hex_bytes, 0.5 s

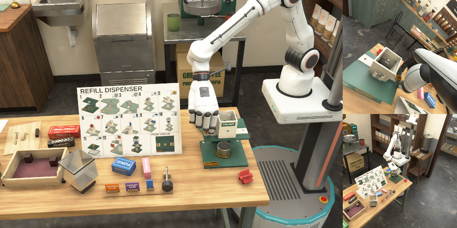R 121 788 934, 0 100 0, 6 0 -100, 8, tips 13 45 176, 24 85 178, 9 63 99, -14 58 88, -31 58 80. Base. Camera 940, -2 61 80, 100 3 0

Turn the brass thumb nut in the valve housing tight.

800800800800800800E297E17428187E68B0823800800800800800800800800800800800800
